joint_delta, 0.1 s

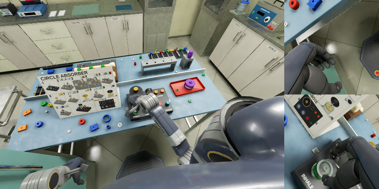R joints -30 -2 11 108 0 -69 1, 421 -79 100, -1 -1 -100, 95 31 -1, 34, tips 15 23 124, 23 72 125, 6 71 125, -10 42 56, -22 41 51. L joints -26 -51 27 133 19 -76 7, 157 252 93, -47 0 -88, -88 0 47, 40, tips 15 -19 124, 21 -74 125, 4 -74 126, -12 -75 122, -27 -77 109. Torso joints 739. Base. Head -18 56. Camera 98 -21 738, 53 -17 -83, -31 -95 0

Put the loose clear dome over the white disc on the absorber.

R501494499486501520500485t501509499i500496499m500495499r500500500l501500500 L500500500500500500500501t500501500i500501500m500500500r500500500l500500500 B500500500
